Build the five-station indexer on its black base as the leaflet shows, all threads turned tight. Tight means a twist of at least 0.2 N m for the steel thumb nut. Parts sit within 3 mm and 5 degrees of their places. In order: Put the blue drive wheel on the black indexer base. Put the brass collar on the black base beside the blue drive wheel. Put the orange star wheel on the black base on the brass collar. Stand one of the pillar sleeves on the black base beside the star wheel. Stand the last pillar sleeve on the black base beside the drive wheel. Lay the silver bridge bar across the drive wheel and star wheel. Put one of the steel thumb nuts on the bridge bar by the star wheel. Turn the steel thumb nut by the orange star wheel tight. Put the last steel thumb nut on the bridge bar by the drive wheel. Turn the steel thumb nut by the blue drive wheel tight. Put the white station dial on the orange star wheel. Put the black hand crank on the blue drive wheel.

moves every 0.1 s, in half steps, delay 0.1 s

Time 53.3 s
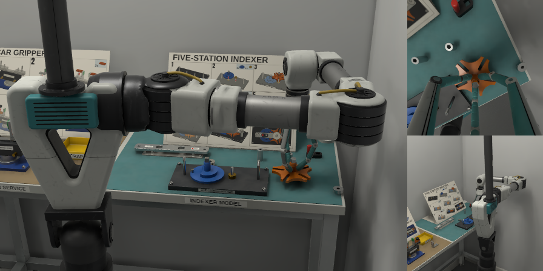C525 R557676575500600500531500405015t500486699i513507700m489506700e570602487

R360388498500550500500i485493494m515491494
R347406498498554499500t500510497m516491494
R345442497497556501500
R352480496499554502500
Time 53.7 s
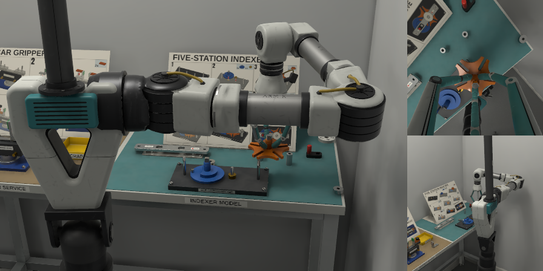C525 R538659575500600501508501400014t500486699i512507699m489506700e572602494

R384532496499544502500
R419572496499530502500
R455586496499518502500
R478578496
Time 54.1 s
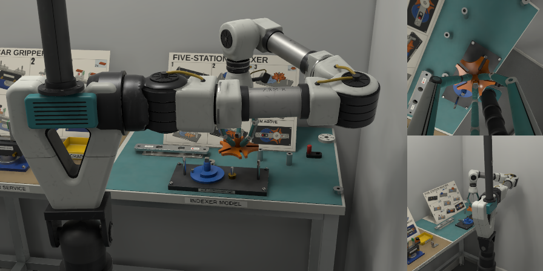C525 R518662575501600500482500402014t500486699i512507699m489506700e573601507

R490550497
R495526497
hold
hold
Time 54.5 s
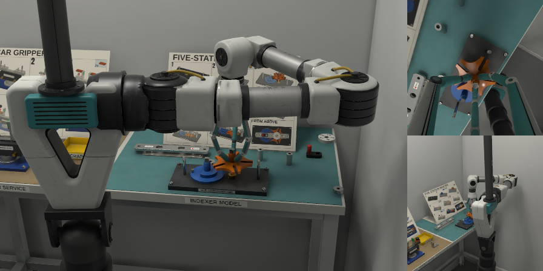C525 R516671575500600500479500402014t500486699i512507699m489506700e573601507

hold
hold
R499500497
R497504496500498500500
R497506496
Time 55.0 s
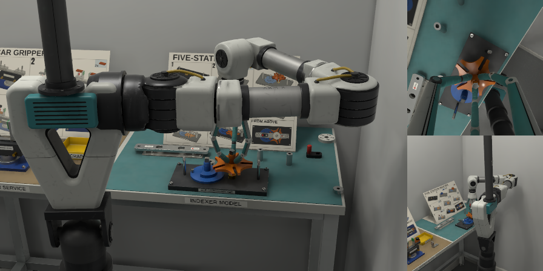C525 R516671575500600500479500402014t500486699i512507699m489506700e573601507

R497508496
R498508499
R498508499
hold
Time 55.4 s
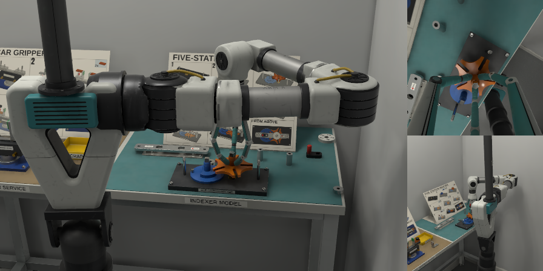C525 R516673575500600500480500402014t500486699i512507699m489506700e573601507

hold
hold
hold
R497504496
R499512497
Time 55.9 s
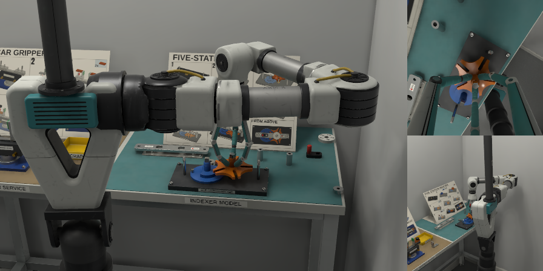C525 R516674575500600500480500402014t500486699i512507699m489506700e573601507

R499520497i485493494m517492493
R499522497
R499518497
R497514496
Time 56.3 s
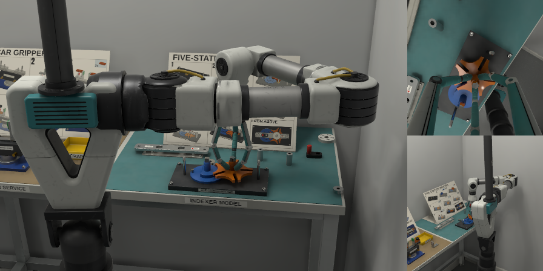C525 R517677575500600500480500402014t500486699i512507699m489506700e573601507

hold
hold
hold
hold
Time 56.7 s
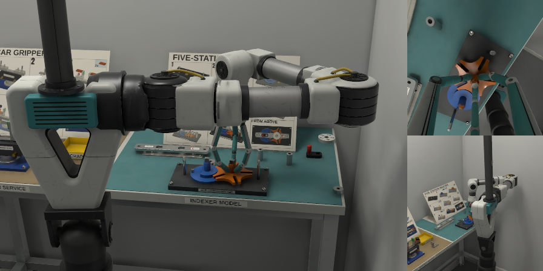C525 R516678575500600500480500402014t500486699i511507699m489506700e573601507

Rt500505498i493497497m508496497
Rt500501500i500500501m500500501
Rt500499500i501501500m499501500
Rt500499500i501501500m499501500
R498498499t500498499i502501499m499501499
